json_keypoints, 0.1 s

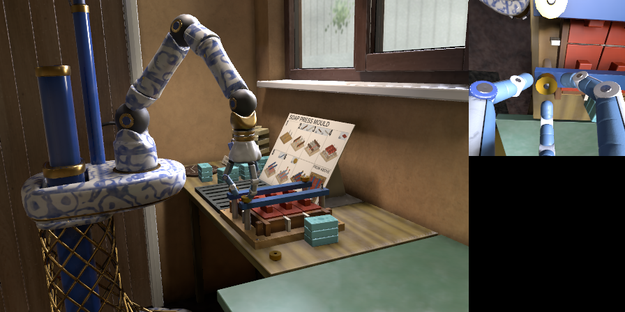R 318 -348 120, 0 -1 -100, 89 -45 0, 42, tips 0 -29 146, 25 14 146, -25 14 146. Base. Camera -92 -1375 468, 34 92 -21, 93 -35 -4
{"arm": {"points": [318.0, -347.1, 240.3, 290.0, -333.9, 120.4, 345.2, -361.5, 120.3], "thumb": [0.0, -29.0, 146.3], "index": [25.1, 14.1, 146.4], "middle": [-25.0, 14.4, 146.3]}, "base": [0.0, 0.0, 0.000]}

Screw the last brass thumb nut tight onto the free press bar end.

{"arm": {"points": [317.8, -347.0, 242.1, 287.0, -344.8, 122.1, 348.3, -350.7, 122.1], "thumb": [0.0, -29.5, 145.9], "index": [25.6, 13.7, 146.5], "middle": [-25.1, 14.4, 146.2]}, "base": [0.0, 0.2, 0.000]}
